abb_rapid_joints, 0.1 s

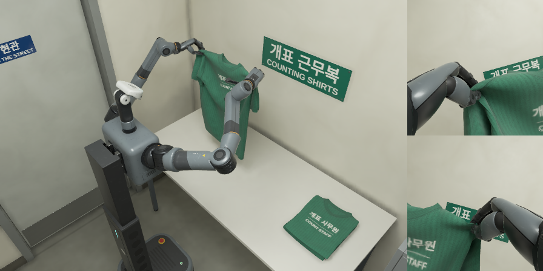R joints 83 87 -58 108 61 -33 71, 684 -200 756, 59 46 -67, 77 -6 63, 0, tips 16 45 121, 24 56 125, 6 56 125, -13 50 121. L joints 59 55 -2 88 -119 61 -153, 681 202 757, 59 -45 -67, -77 -8 -63, 0, tips 18 -40 122, 24 -57 125, 6 -55 125, -13 -49 121. Torso joints 840. Base. Camera -460 -1176 1668, 48 59 -65, 75 -66 -4
T_ROB_R: MoveAbsJ [83.4,86.5,-58.3,108.0,60.9,-33.1,71.0], vmax, fine, tool0;
T_ROB_R: g_MoveTo 0.0;
T_ROB_R: Set_thumb [16.4,44.8,121.1];
T_ROB_R: Set_index [24.3,56.4,125.1];
T_ROB_R: Set_middle [5.6,56.4,124.6];
T_ROB_R: Set_ring [-12.8,49.9,121.2];
T_ROB_L: MoveAbsJ [58.8,55.1,-2.0,87.8,-119.3,61.1,-152.8], vmax, fine, tool0;
T_ROB_L: g_MoveTo 0.0;
T_ROB_L: Set_thumb [18.3,-40.1,121.7];
T_ROB_L: Set_index [24.3,-56.5,125.3];
T_ROB_L: Set_middle [5.6,-54.9,124.8];
T_ROB_L: Set_ring [-12.8,-49.2,121.2];
Set_torso [840.1];
Set_base [0.0,0.0,0.0];

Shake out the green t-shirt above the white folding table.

T_ROB_R: MoveAbsJ [83.4,87.1,-58.3,107.7,62.1,-32.7,69.9], vmax, fine, tool0;
T_ROB_R: g_MoveTo 0.3;
T_ROB_R: Set_thumb [20.6,65.9,110.8];
T_ROB_R: Set_index [23.4,39.8,117.5];
T_ROB_R: Set_middle [5.6,47.7,120.3];
T_ROB_R: Set_ring [-13.0,50.7,121.2];
T_ROB_L: MoveAbsJ [58.5,55.3,-1.4,87.3,-118.6,61.1,-154.0], vmax, fine, tool0;
T_ROB_L: Set_thumb [20.9,-64.0,110.6];
T_ROB_L: Set_index [22.3,-37.6,117.0];
T_ROB_L: Set_middle [5.6,-45.2,119.9];
T_ROB_L: Set_ring [-12.9,-49.1,121.1];
